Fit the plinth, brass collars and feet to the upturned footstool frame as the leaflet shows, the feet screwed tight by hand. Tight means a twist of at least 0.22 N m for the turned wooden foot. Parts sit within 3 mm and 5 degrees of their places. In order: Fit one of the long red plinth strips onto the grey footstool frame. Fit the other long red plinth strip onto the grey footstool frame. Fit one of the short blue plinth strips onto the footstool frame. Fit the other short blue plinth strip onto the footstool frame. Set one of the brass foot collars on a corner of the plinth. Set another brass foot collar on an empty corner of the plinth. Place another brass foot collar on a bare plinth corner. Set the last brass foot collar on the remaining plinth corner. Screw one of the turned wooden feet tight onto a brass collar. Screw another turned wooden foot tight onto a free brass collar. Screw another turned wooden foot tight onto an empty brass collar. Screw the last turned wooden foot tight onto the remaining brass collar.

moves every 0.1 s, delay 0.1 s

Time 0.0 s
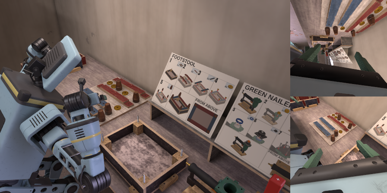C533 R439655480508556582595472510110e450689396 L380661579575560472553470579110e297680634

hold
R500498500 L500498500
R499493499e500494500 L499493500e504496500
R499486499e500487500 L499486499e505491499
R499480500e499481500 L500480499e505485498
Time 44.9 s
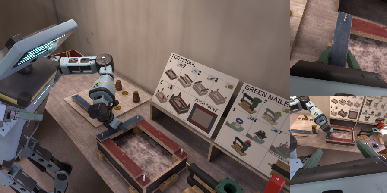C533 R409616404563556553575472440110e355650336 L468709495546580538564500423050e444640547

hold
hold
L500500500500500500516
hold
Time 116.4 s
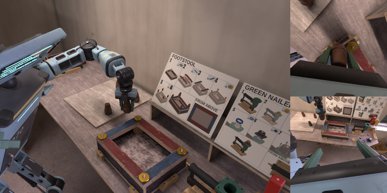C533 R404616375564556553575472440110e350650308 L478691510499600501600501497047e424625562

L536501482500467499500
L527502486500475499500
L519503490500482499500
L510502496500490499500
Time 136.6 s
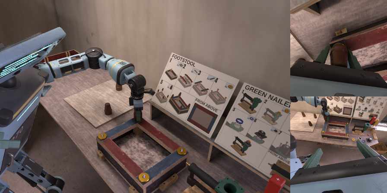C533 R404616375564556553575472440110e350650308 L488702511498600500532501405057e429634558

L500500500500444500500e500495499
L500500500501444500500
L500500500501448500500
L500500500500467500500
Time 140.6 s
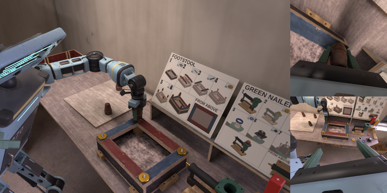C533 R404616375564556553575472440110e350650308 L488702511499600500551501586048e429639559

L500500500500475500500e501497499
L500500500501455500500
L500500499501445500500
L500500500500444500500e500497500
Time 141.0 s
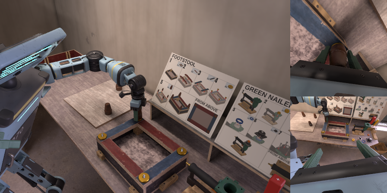C533 R404616375564556553575472440110e350650308 L488702511498600500508500600056e429639558

L500500500500444500500
L500499500500444500500
L500500500500444500500
L500501500500444500500e500495499
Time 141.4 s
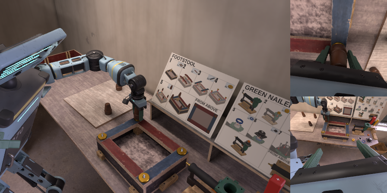C533 R404616375564556553575472440110e350650308 L488702511498600500431499573056e429638558

L500500500501444500500
L500499500501444500500
L499501500500444500500
L500500500500444499500
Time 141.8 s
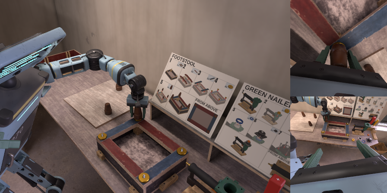C533 R404616375564556553575472440110e350650308 L488702511498600500400498498056e429636558

L500500500500444499500
L500500500500444500500e500494499
L500500500500444500500
L501499500501444500500
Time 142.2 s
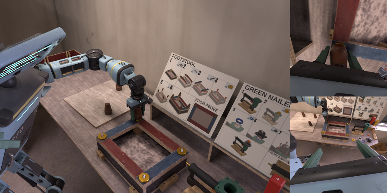C533 R404616375564556553575472440110e350650308 L488702511498600500435499424056e429635558

L500500500501444500500
L500500500500444500500
L500500500500444500500
L500500500500444500500e500494499
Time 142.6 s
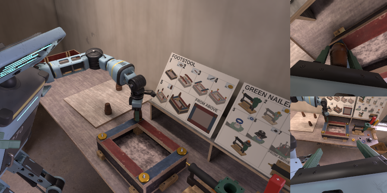C533 R404616375564556553575472440110e350650308 L488702511498600500512500401056e429635558

L500500500500444499500
L500500500500444500500
L500499500500444500500
L500500500501448500500
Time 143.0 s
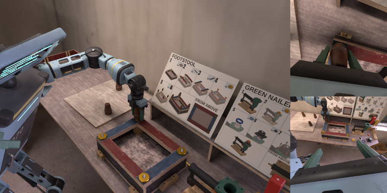C533 R404616375564556553575472440110e350650308 L488702511499600500582501442056e429633557

L500500500500467500500
L500500500500488500500
hold
hold
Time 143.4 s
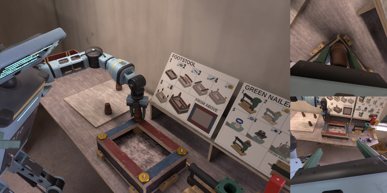C533 R404616375564556553575472440110e350650308 L488702511499600500598501479056e429633557

L500500500500502500481
L500500500500507500500
L500500500500523500500
L500500500500541500500e500500500
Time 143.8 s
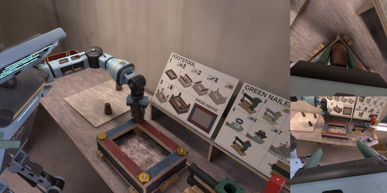C533 R404616375564556553575472440110e350650308 L488702511499600500595501470047e429633557

L500500500500550500500
L500500500500552500500
L500500500500552501500
L499500500500552501500
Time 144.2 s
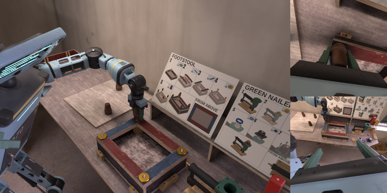C533 R404616375564556553575472440110e350650308 L488702511499600500551500414047e429634558

L499500500500552501500
L499500500500552500500e500499500
L499500501500551500500
L499500501500551500500
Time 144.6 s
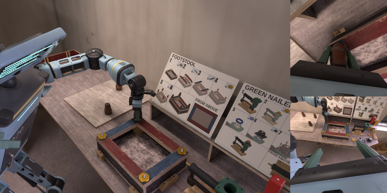C533 R404616375564556553575472440110e350650308 L488702510499600500477499403047e429635558

L499500501500552501500
L499500501500552501500
L500500501500552500500
L500500501500552500500
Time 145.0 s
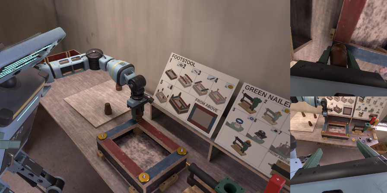C533 R404616375564556553575472440110e350650308 L488702510499600500416499446047e429636558

L500500501500551501500
L500500501500551501500e500500500
L500500501500552501500
L500500501500552501500
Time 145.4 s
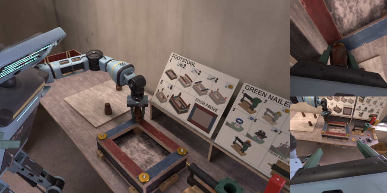C533 R404617375564556553575472440110e350650308 L488702510499600500402499520047e429637558

L500500501500551501500
L500500501500551501500e500499499
L500500501500552501500
L500500501500549501500
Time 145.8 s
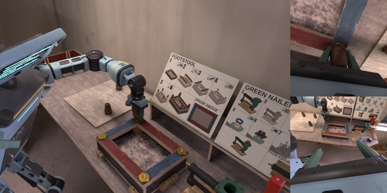C533 R404616375564556553575472440110e350650308 L488702510499600500443499582047e429638558

L500500501500531500500
L500500500500512500500
hold
hold
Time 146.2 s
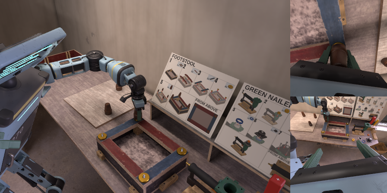C533 R404616375564556553575472440110e350650308 L488702511498600500475500597047e429638558

L499500500500502500517
hold
hold
hold
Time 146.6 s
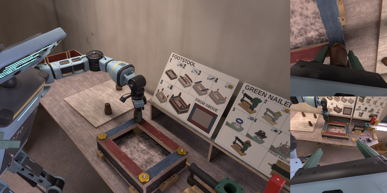C533 R404616375564556553575472440110e350650308 L488702511498600500477500597064e429638558

L500499500
L500489500
L500476501
L500463502500498500500
L498456505500495500500
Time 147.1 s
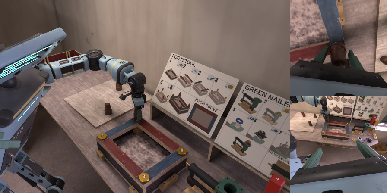C533 R404616375564556553575472440110e350650308 L488696511498600500477500597064e428634559

L494456517500484500500
L489464532500472501500e483482521
L486478544500462500500e476488528
L483490550500456500500e473497532
